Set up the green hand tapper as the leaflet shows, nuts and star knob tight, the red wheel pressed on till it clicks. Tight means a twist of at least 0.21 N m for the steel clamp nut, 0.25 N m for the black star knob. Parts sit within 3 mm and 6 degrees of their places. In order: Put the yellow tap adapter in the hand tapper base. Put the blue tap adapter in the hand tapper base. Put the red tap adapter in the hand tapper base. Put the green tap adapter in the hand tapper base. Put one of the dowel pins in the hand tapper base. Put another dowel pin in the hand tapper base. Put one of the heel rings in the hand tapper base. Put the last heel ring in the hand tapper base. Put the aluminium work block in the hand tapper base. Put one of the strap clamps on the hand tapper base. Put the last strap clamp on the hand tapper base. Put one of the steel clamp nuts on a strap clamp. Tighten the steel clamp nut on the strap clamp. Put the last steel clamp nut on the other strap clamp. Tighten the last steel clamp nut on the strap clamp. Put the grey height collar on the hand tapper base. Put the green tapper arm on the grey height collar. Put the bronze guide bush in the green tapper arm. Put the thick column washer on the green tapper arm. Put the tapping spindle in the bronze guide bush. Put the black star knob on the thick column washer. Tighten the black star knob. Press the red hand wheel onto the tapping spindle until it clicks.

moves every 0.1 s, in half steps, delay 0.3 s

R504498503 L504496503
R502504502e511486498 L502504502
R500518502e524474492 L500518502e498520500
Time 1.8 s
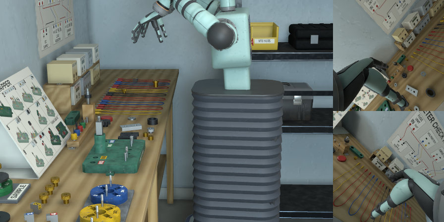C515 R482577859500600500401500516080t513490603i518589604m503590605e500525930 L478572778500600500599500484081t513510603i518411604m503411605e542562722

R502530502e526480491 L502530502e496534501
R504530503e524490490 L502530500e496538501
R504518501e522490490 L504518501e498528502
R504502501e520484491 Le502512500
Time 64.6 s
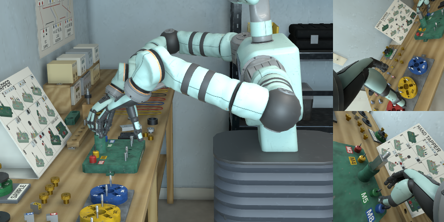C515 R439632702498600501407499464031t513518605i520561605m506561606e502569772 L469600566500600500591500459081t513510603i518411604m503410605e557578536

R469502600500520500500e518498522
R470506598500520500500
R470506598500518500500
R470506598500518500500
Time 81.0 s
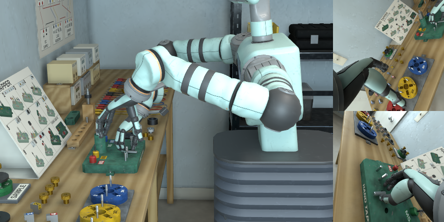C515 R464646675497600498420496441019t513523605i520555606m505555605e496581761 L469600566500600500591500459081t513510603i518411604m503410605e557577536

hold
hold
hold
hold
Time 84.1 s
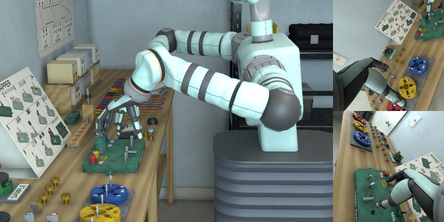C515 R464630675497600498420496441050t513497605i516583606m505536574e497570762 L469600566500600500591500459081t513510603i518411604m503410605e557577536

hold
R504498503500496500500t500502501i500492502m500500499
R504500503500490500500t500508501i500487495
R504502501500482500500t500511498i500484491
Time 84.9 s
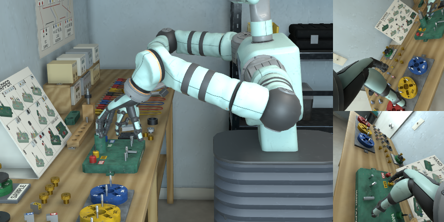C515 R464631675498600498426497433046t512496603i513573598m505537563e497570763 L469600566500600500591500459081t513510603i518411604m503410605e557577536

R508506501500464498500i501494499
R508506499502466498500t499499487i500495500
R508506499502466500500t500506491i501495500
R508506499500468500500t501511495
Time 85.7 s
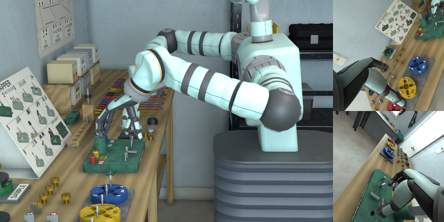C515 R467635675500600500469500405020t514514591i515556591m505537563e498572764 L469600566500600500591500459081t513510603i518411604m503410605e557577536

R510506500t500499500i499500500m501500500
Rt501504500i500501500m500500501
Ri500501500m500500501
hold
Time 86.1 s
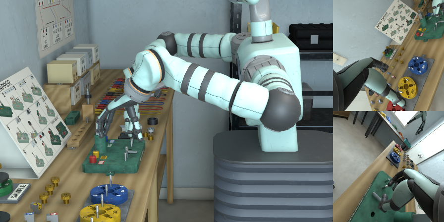C515 R468636674501600500481500402016t514517591i515555591m505537561e497574763 L469600566500600500591500459081t513510603i518411604m503410605e557577536

Rt500501499i500497499m500500499
Rt500501500i499500500m500501500
Ri500498500m500500499
Rt500501500i500501500m500500501
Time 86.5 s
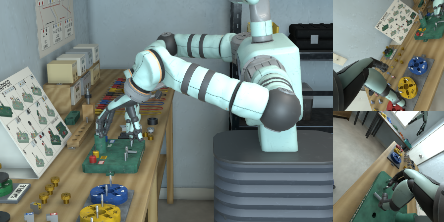C515 R469637674501600500480500402011t515522590i515555591m505536562e497574763 L469600566500600500591500459081t513510603i518411604m503410605e557577536

Ri500501500
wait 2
R504510503
R504524503500502502500
R504536503
R504544503500502500500
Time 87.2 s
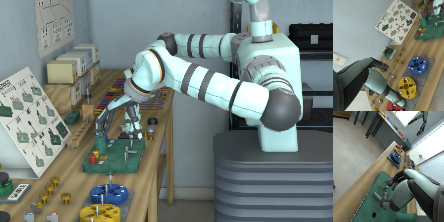C515 R469638674501600500480500402011t515523590i515556591m505537563e497575763 L469600566500600500591500459081t513510603i518411604m503410605e557577536

R503536505
R504524503
R504518501500502502500
R502512500
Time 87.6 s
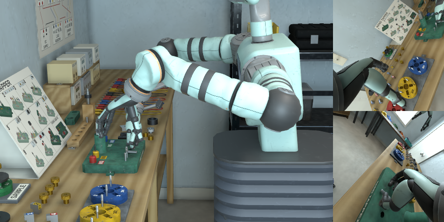C515 R469647675500600500479500402011t515523590i515556591m505537563e497581763 L469600566500600500591500459081t513510603i518411604m503410605e557577536

R502504502
hold
hold
hold
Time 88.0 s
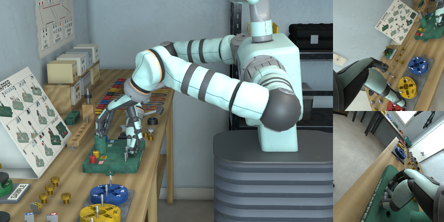C515 R469650675500600500478500402011t515523590i515556591m505537563e497583763 L469600566500600500591500459081t513510603i518411604m503410605e557577536

hold
R502500500
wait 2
R504500503
hold
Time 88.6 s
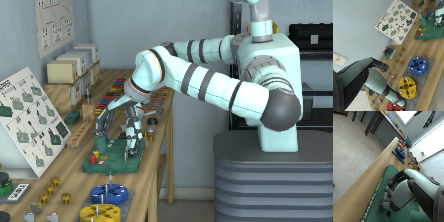C515 R469651675500600500478500402011t515523590i515556591m505537563e497583763 L469600566500600500591500459081t513510603i518411604m503410605e557577536

Ri500500501
R502500502
hold
hold
Ri499500501
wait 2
Rt500505500i500496501
hold
Ri500495500
Ri500495500
Ri500495500
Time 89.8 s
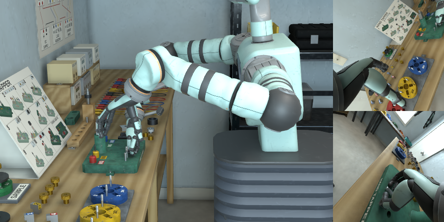C515 R469650675500600500478500402006t515526590i515553591m505537563e497583763 L469600566500600500591500459081t513510603i518411604m503410605e557577536

Rt500501500
Rt500502501i500496501
Rt500499500i500499500m500500499
Rt500501499i500498499m500500497
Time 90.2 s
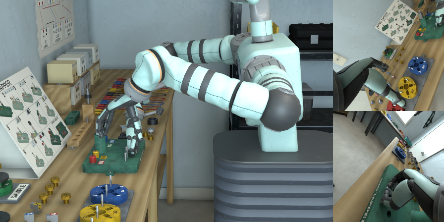C515 R469651675500600500478500402002t515528590i515548591m505537563e497583763 L469600566500600500591500459081t513510603i518411604m503410605e557577536

hold
Rt501504498i501496499m500500497
Rm500500497
hold
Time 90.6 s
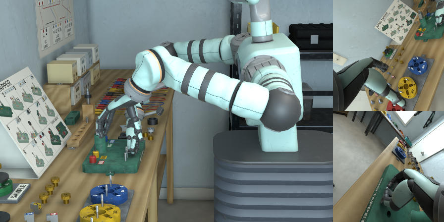C515 R469651675500600500478500402001t514528590i516547591m505537560e497583763 L469600566500600500591500459081t513510603i518411604m503410605e557577536

Rm500500497
R504498503
R504492503m500500497
R502484502e496484497
R502470502
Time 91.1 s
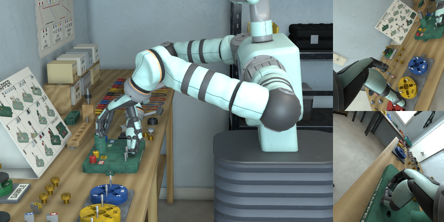C515 R469651675500600500478500402001t515528590i516546591m505537557e497583763 L469600566500600500591500459081t513510603i518411604m503410605e557577536

R503460505500504500500
R505454519500512500500
R504450542500522500500
R505448562500530500500
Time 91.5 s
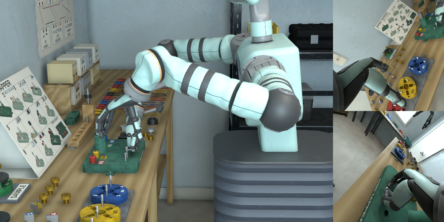C515 R469647675500600500478500402001t515528590i516547592m505537555e497580763 L469600566500600500591500459081t513510603i518411604m503410605e557578536

R504450576500534498500
R505452582500536498500
R505454582500538500500
R505454582500538500500
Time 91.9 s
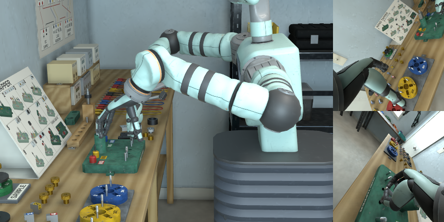C515 R469637683499600500463500407001t515528590i516547592m505537554e502571771 L469600566500600500591500459081t513510603i518411604m503410605e557578536

R505456584500536498500
R504456586500536498500
R504456586500536498500
R505456584502536500500
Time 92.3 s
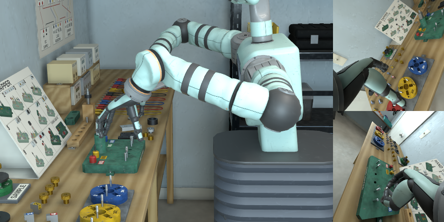C515 R469626704499600500435499424001t515528590i516547592m505537554e517561787 L469600566500600500591500459081t513510603i518411604m503410605e557578536

R505456584502536500500
R503456582500536498500
R504458578500534498500
R504464568502530500500
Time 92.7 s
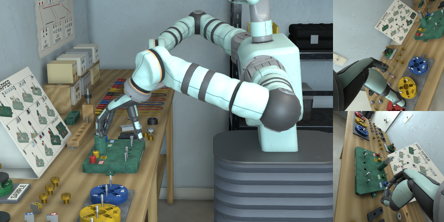C515 R470616723499600500417499445001t515528590i516547592m505537554e533555796 L469600566500600500591500459081t513510603i518411604m503410605e557578536

R502470555502524500500
R503478541500516500500
R503484527500508500500
R501490516
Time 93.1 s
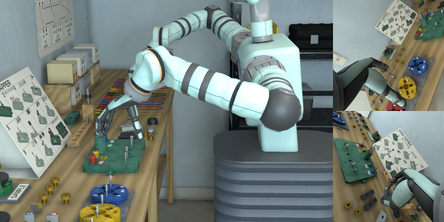C515 R470608738499600500406499467001t515528590i516547592m505537554e544552799 L469600566500600500591500459081t513510603i518411604m503410605e557577536

R501494506
hold
hold
R504498501500502500500t500503500i500496498m500501500
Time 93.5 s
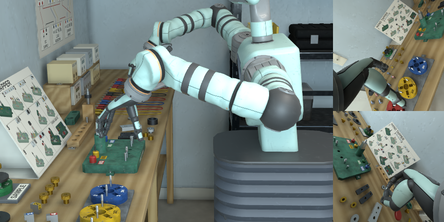C515 R470606744500600500404500472001t515528590i516547592m505537554e547552800 L469600566500600500591500459081t513510603i518411604m503410605e557577536

hold
hold
hold
hold
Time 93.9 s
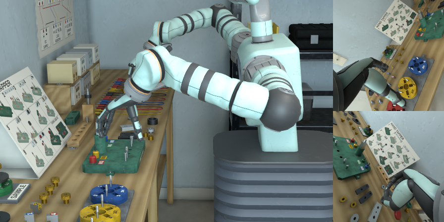C515 R470606744500600500404500473001t515528590i516546591m505537554e547552800 L469600566500600500591500459081t513510603i518411604m503410605e557577536

Re495514503
Re495530507
Re495534507
R502498500e495534507
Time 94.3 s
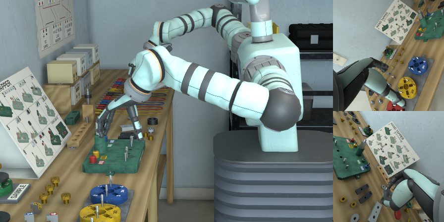C515 R470606744500600500404500473001t515528591i516546591m505538554e547553801 L469600566500600500591500459081t513510603i518411604m503410605e557577536

Re495536507
Re493544507
Re491550506
Re487552504 Le496498499
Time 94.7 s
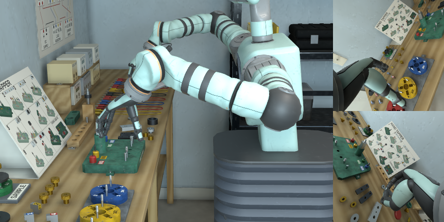C515 R470606744500600500404500473001t515528591i516546591m505538554e546560802 L469600566500600500591500459081t513510603i518411604m503410605e557577536

Re487558502
Re484574499
Re481576494
hold
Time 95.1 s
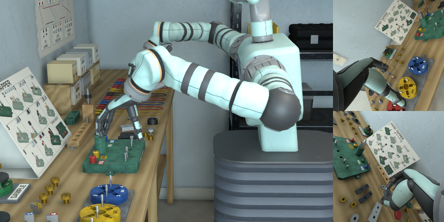C515 R470606744500600499404500473001t515528591i516546591m505538554e544572803 L469600566500600500591500459081t513510603i518411604m503410605e557577536

Re493516497
Rt501504498
hold
hold
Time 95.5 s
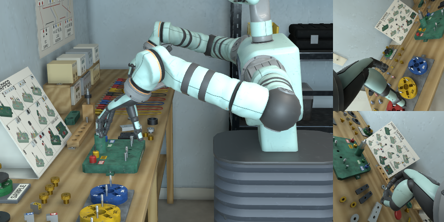C515 R470606744500600499404500473001t515528591i516546591m505538554e541582802 L469600566500600500591500459081t513510603i518411604m503410605e557577536

B499502500
B496509500
B491520500
B486530500
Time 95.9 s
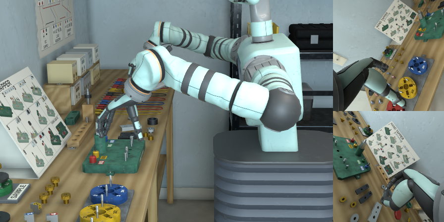C515 R470606744500600500404500473001t515528591i516546591m505538554e541583802 L469600566500600500591500459081t513510603i518411604m503410605e557578536

B482539501
B479547501
B476552500
B475556500
